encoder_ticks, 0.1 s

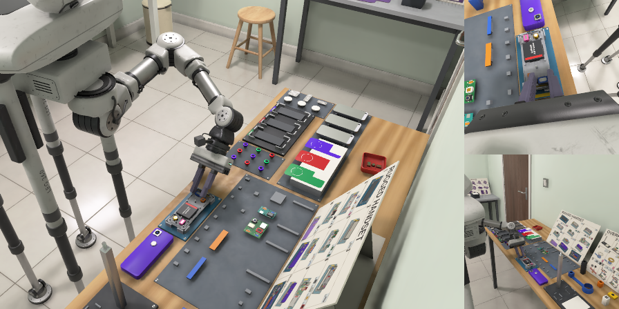R joints -89 99 97 130 42 60 75, 551 -3 34, -11 -70 -70, -99 16 0, 23. Torso joints 487. Base. Camera 918 -726 870, -26 71 -65, 93 37 3
1039,3176,3149,3523,2531,2736,2907,23,487,0,0,2048

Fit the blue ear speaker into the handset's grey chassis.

1037,3179,3140,3525,2526,2740,2903,34,487,0,0,2048
